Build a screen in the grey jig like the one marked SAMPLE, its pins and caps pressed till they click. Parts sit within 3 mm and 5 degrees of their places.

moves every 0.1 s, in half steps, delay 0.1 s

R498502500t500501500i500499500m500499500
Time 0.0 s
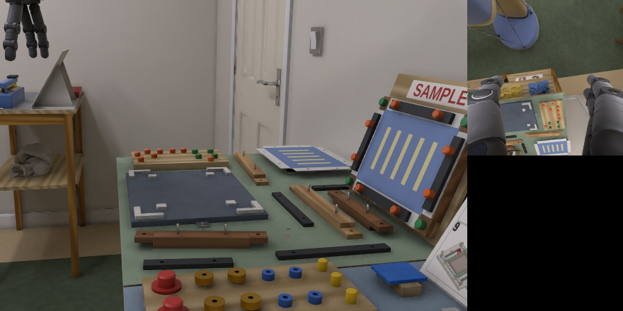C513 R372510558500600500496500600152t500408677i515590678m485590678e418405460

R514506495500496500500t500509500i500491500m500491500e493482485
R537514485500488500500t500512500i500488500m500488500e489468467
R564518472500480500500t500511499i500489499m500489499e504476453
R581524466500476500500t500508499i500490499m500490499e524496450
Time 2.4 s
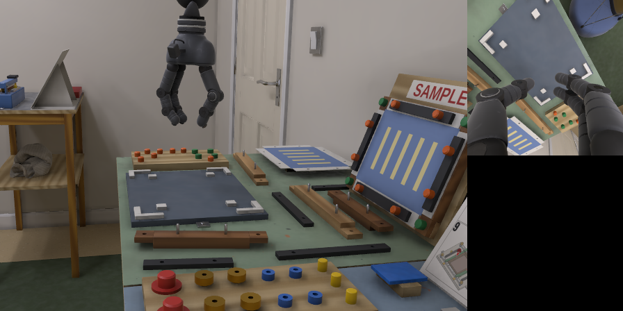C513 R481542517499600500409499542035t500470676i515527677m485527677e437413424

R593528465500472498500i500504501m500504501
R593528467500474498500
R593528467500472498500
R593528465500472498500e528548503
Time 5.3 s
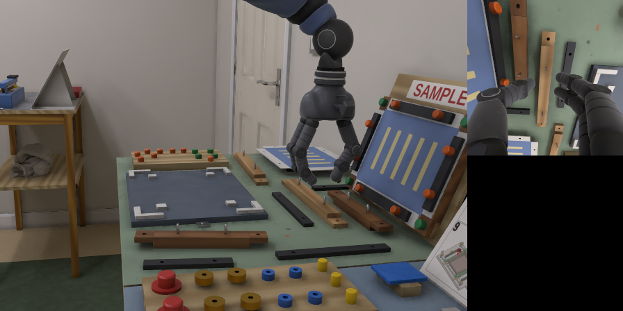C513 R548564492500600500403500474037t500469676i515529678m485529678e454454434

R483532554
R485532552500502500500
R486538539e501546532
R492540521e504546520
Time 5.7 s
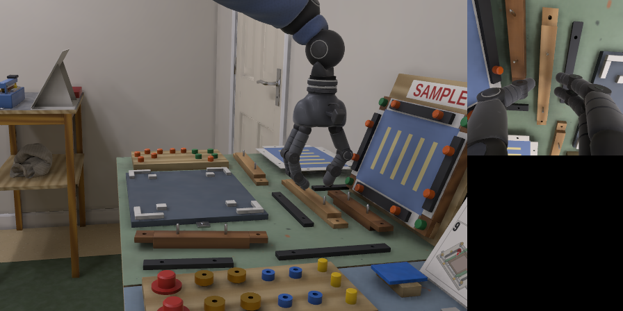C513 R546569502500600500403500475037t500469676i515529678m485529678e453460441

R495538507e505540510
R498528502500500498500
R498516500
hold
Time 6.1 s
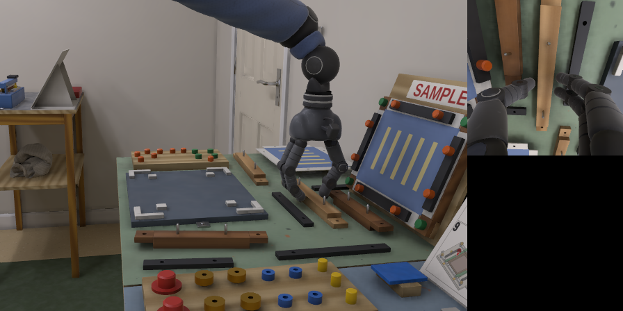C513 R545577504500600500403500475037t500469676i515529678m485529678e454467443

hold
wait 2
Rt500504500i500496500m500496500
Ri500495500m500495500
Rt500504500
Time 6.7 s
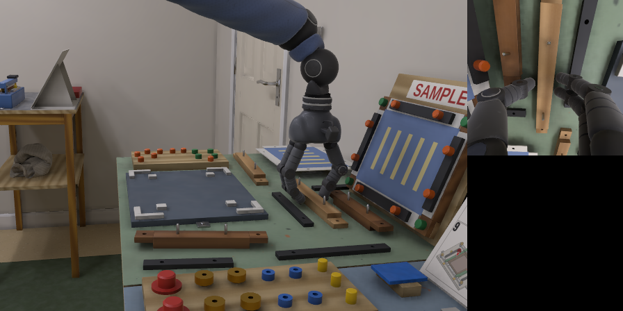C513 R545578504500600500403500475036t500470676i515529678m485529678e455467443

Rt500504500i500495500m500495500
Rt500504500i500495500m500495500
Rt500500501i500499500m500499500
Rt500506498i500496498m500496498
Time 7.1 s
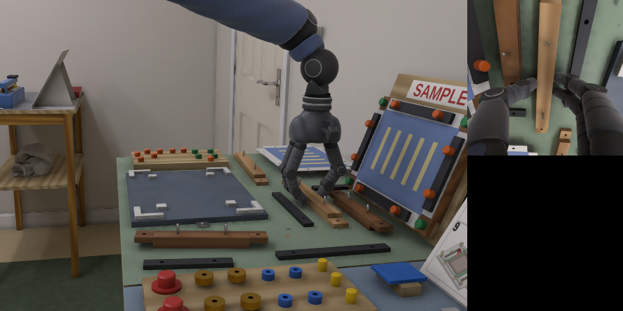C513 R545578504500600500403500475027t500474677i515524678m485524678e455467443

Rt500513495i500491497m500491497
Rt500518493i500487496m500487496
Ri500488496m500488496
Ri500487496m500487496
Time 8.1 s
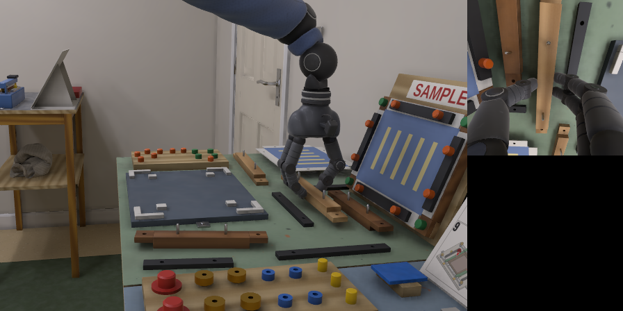C513 R544573505501600500403501475025t500476676i515523678m485523678e454463441

R413484520
R408490522
R406494525
R408496524
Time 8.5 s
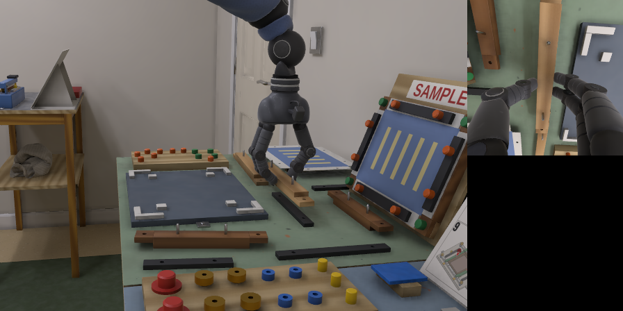C513 R526569509501600500403501475025t500476676i515523678m485523678e455454429

R408496522
R414498522e499486484
R431506516e499492492
R451512513
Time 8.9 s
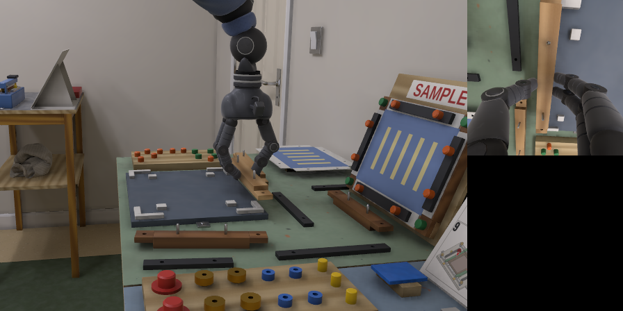C513 R508568513501600500403501475025t500476676i515523678m485523678e455450423

R473510509
hold
hold
hold
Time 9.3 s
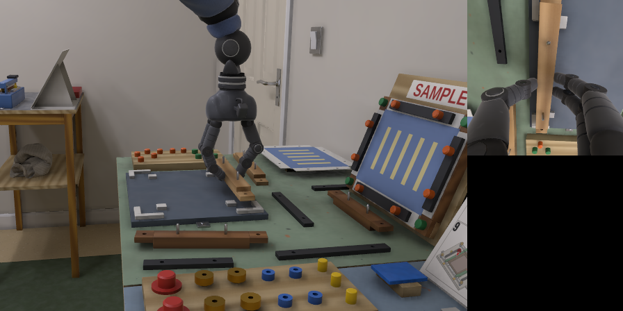C513 R501570515500600500403500475025t500476676i515523678m485523678e455450422

hold
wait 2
R500512502
R500520502500498502500
R500520498
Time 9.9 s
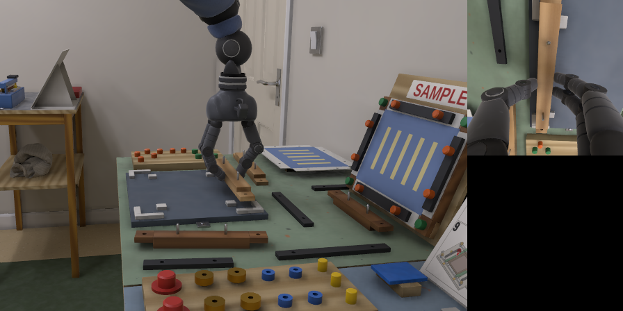C513 R501570515500600500403500475025t500476676i515523678m485523678e455450422

R499512494
R502506496
R504504504
R503504510
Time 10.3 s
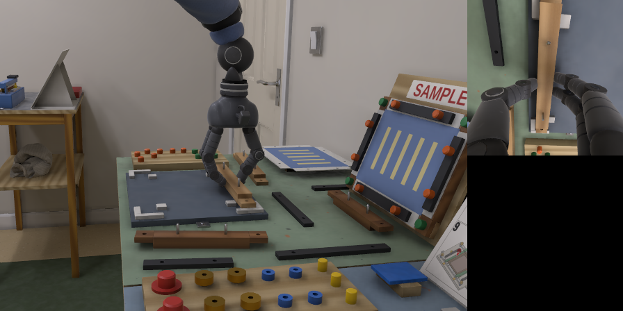C513 R502573514499600500403499474025t500476676i515523678m485523678e456452422

R499504510
R493502507
R490502503
R488502501
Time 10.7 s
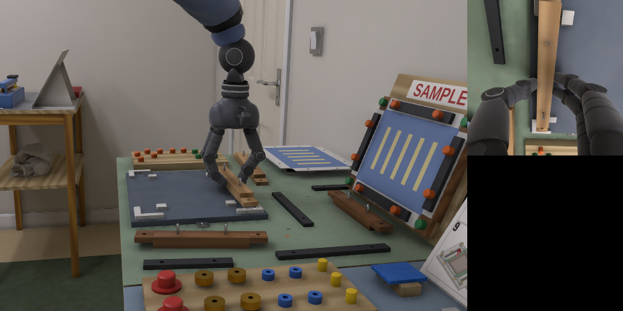C513 R502574516499600500403499474025t500476676i515523678m485523678e456453424

R490502497
R493502495
R497502492
R501502494
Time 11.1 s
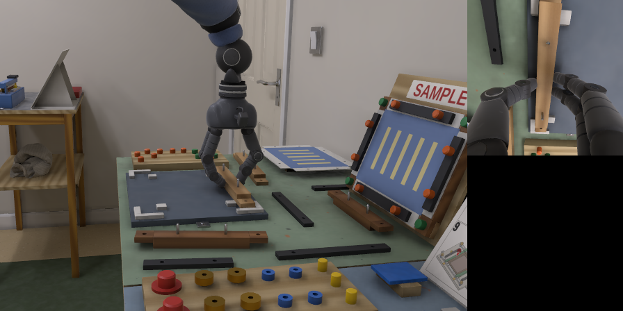C513 R501574515500600500403500474024t500475676i515522678m485522678e456453422

R506502497
R506504501
R504504504
R498504502
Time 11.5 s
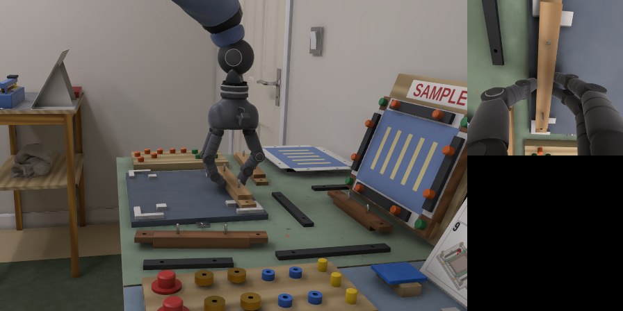C513 R502574515499600500403499474024t500476676i515523678m485522678e456453423

R494504501
hold
hold
hold
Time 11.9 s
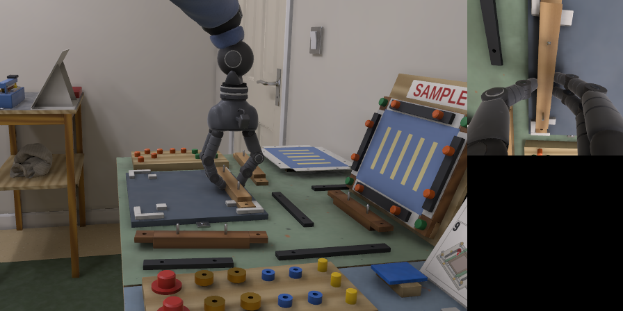C513 R502575515499600500403499474024t500476676i515523678m485523678e456454423

R498502500t500508497i500493498m500493498
Rt500501500i500499500m500499500
Rt500499500i500502500m500502500
Rt500498500i500503500m500503500
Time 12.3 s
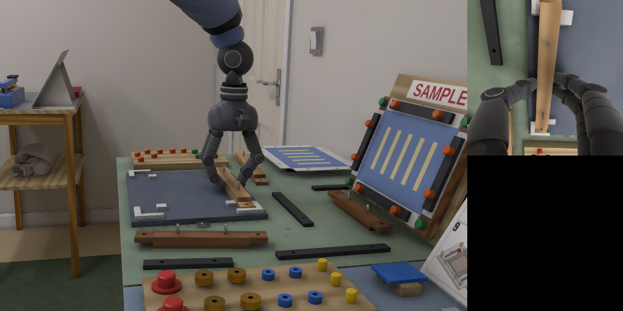C513 R502575515499600500403499474027t500474676i515524678m485524678e456454423

Rt500497500i500504500m500504500
Rt500496500i500504500m500504500
hold
Rm500502500
hold
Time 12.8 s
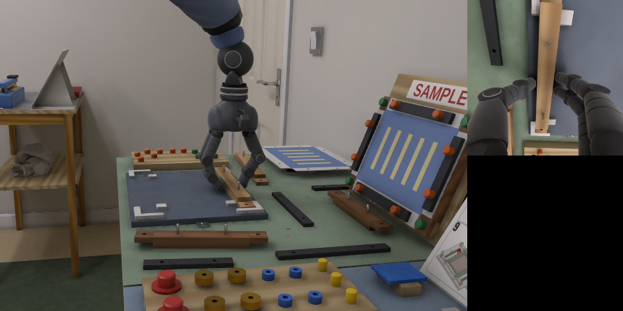C513 R502575515499600500403499474036t500470676i515529678m485528678e456454423

Rt500499500
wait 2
R498476502
R498452502
R498442500
R496450500
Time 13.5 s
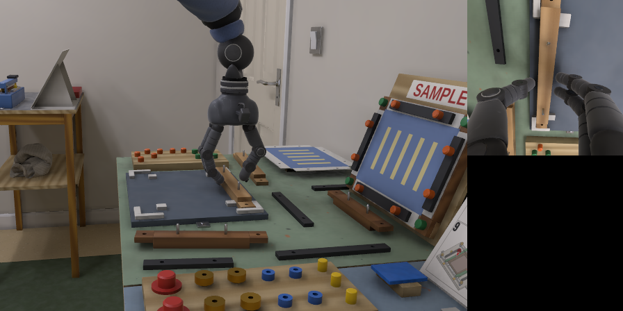C513 R502570515499600500403499474038t500469676i515529678m485529678e455451422

R498472502
R498492502
hold
hold
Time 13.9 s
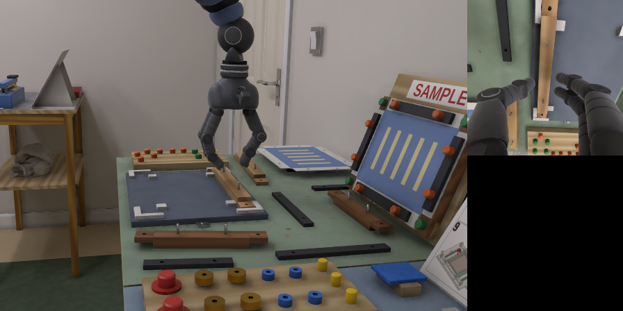C513 R502563515499600500403499474038t500469676i515529678m485529678e454447422

B501500500
B507503500
B517507500
B525510500
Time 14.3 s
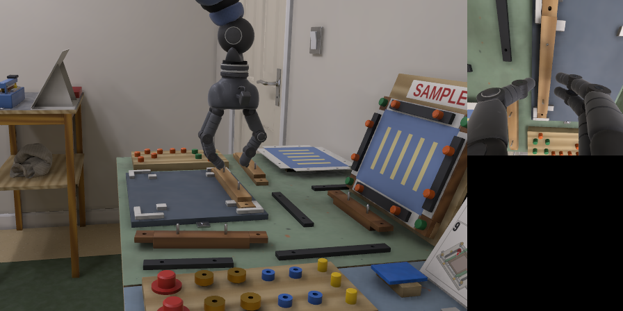C513 R502563515499600500403499474038t500469676i515529678m485529678e455447422

B527511500
B522509500
B511505500
hold
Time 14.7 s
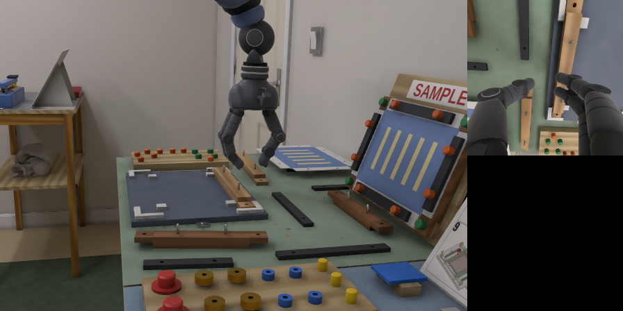C513 R513564521499600500403499474038t500469676i515529678m485529678e465447427

hold
R500500500
hold
hold
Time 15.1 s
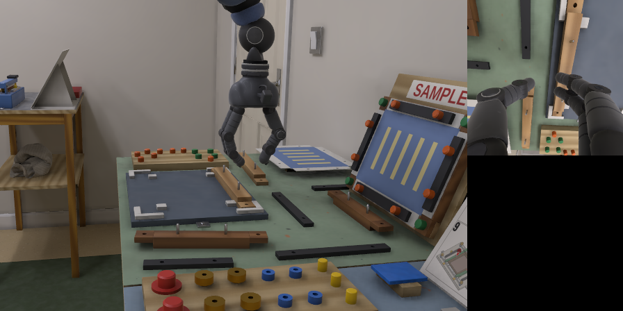C513 R513563521499600500403499474038t500469676i515529678m485529678e466447427

hold
hold
R498500526t500497500i500503500m500503500
R499500552500502500500
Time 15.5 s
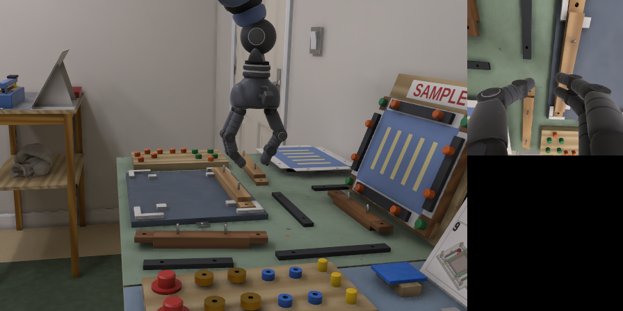C513 R513563521499600500403499474038t500469676i515529678m485529678e466447427

R499498578t500498500
R500496590500504498500
R499498599
R497498601500504498500
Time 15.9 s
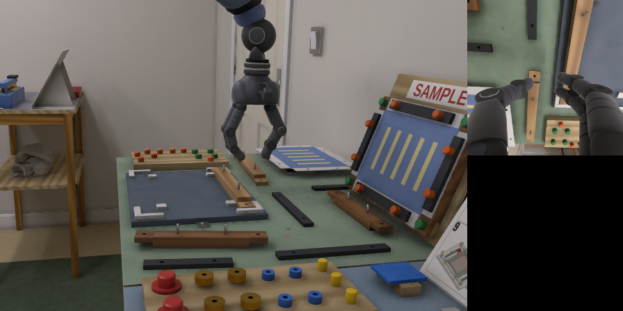C513 R514563535499600500403499476043t500467676i515532678m485532678e464450442

R499498599500504498500
R498500593500504498500
R499506574
R499510552500502498500
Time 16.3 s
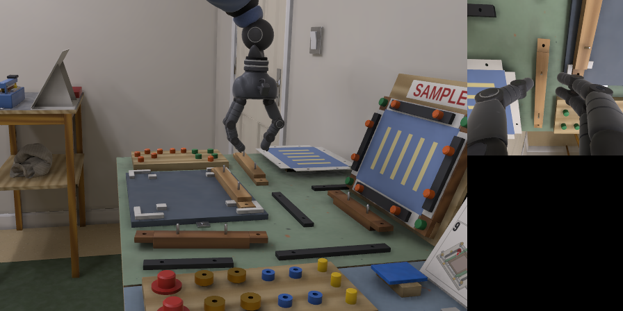C513 R514562556499600500402499479043t500466676i515532678m485532678e457455465

R500508526
hold
hold
hold
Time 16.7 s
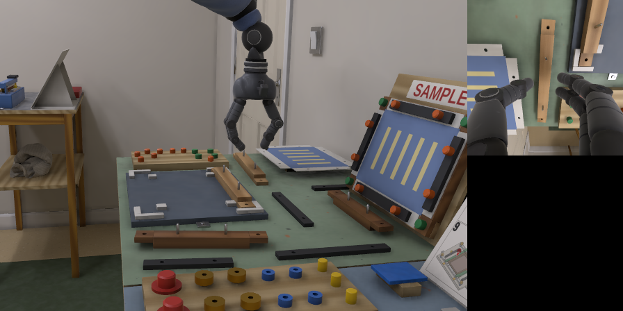C513 R514563564499600499402499480043t500467676i515532678m485532678e453458474

hold
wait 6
R498500498
hold
hold
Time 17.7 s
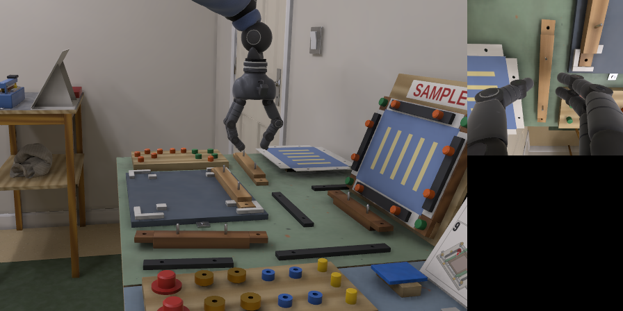C513 R514563563500600500402500479043t500467676i515532678m485532678e454458474

hold
R498524498
R498548498
R500558498
R500550500
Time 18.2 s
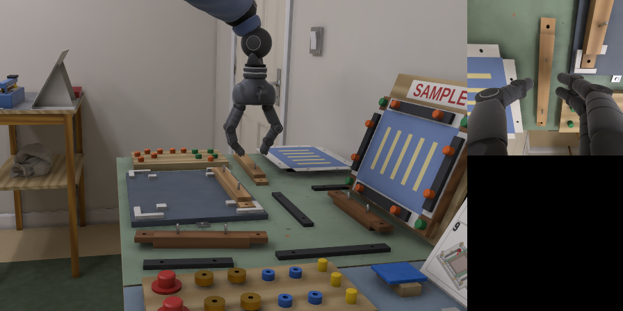C513 R514569563500600500402499479043t500467676i515532678m485532678e454461474

R496542498e502520504
R496530498
R498514498
hold
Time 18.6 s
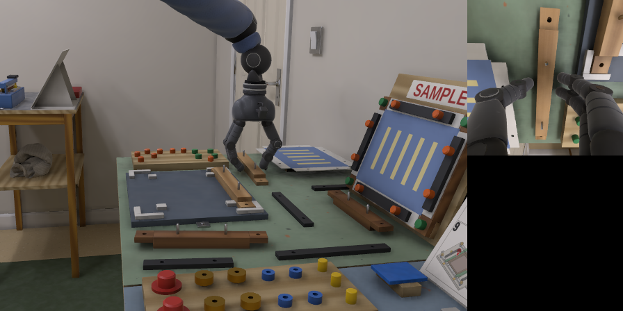C513 R514577563500600499402500479043t500467676i515532678m485532678e455465474

hold
hold
Rt500505500i500495500m500494500
hold
Rt500505500i500495500
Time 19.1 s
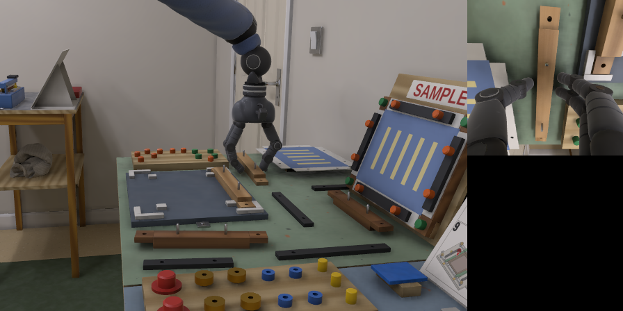C513 R514578563500600500402500479041t500467676i515531678m485531678e455466474

Rt500505500i500495500m500494500
Rt500505500i500495500m500494500
Rt500505500i500495500m500494500
Rt500499500i500495500m500499500
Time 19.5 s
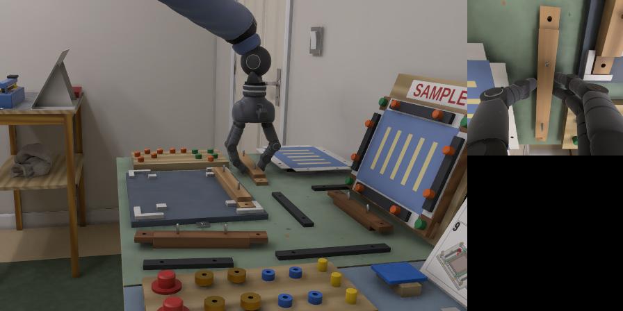C513 R514578563500600500402500479028t500474677i515525678m485524679e455466474

Rt500506498i500495498m500494498
Rt500513495i500491496m500490496
Rt500519493i500488495m500486495
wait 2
R498472500i500488496
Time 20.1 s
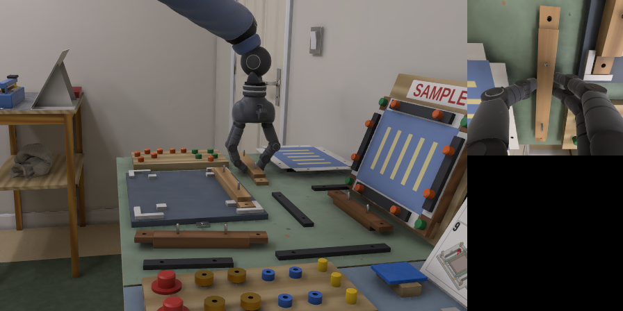C513 R514578563500600500402500479025t500475676i515522678m485522678e455466474

R498442498
R493416491
R482410480
R462432457500498500500
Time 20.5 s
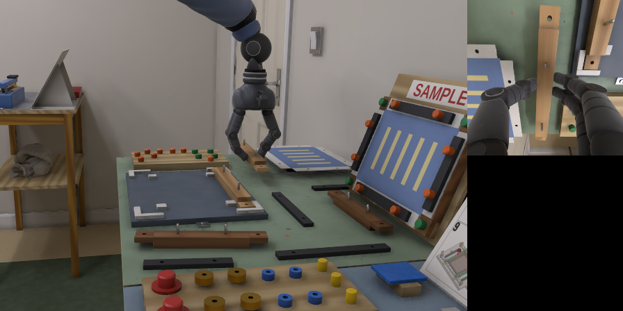C513 R514567563500600500402500480025t500475676i515522678m485522678e455459472

R444462433e521434404
R432492418e523440396
R430506416500498502500e523460398
R428514418e523480399
